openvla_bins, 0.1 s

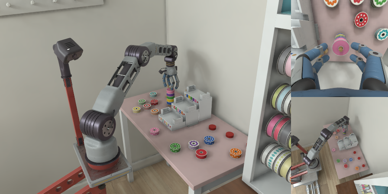R 176 -77 1742, 6 90 44, -51 -35 78, 59, tips 19 -38 146, 18 37 146, -18 37 146, -18 -37 146. Base. Camera 856, -6 -90 -44

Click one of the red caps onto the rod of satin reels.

136 124 112 128 132 130 122 128 128 128 128 128 128 128 128 128 128 128 128 128 128 128
